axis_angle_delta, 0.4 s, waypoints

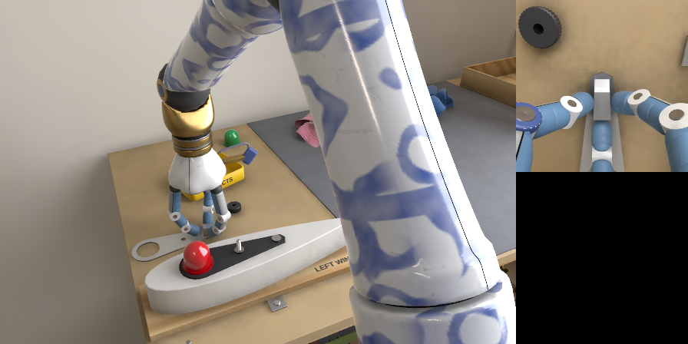R 526 59 860, 0 0 -100, -86 51 0, 18, tips 0 -17 147, 15 8 147, -15 9 147. Base. Camera -39 167 1306, 80 -30 -52, -38 -92 -5

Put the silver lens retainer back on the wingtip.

position: 0.0 0.0 0.0; rotation: -0.01 -0.05 1.00 0.5; gripper: 1.1; thumb: 0.0 0.2 0.0; index: -0.2 0.0 0.0; middle: 0.7 -0.4 0.0
base: 0.0 -0.1 0.0
